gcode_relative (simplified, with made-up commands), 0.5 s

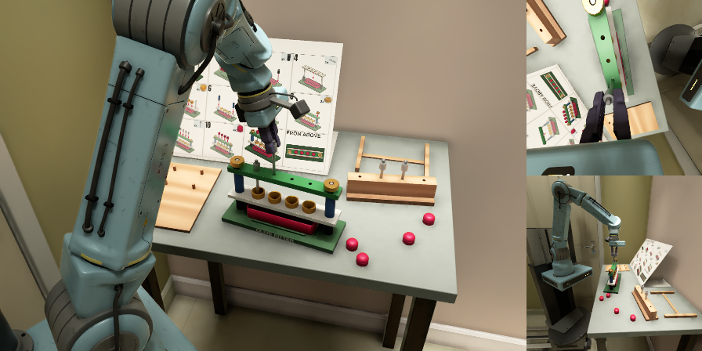R 480 124 202, 10 -23 -97, -92 -40 0, 13. Base. Camera -27 -457 736, 50 60 -62, 75 -66 -3

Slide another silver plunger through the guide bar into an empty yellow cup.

G91 G1 X0.1 Y0.1 Z-17.7 A0.0 B0.0 C0.0 S9.9
